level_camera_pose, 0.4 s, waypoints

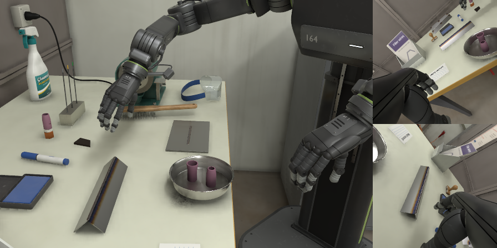R -164 364 789, -23 97 10, -38 0 -93, 79, tips 12 -7 104, 18 84 106, 3 86 105, -11 86 102, -23 85 87. L 216 318 468, 0 100 0, 99 0 14, 49, tips 13 -8 105, 18 -70 105, 3 -70 105, -10 -71 102, -23 -73 92. Camera 479, 0 43 90, 100 -1 0
R459591447477597510462500407079t500500500i500500500m500500500r500500500l500500500 L554579367500600500599500514049t500500500i500500500m500500500r500500500l500500500

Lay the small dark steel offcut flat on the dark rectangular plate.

R426600469460590517459499409079i500501500 Lt500501500i500499500
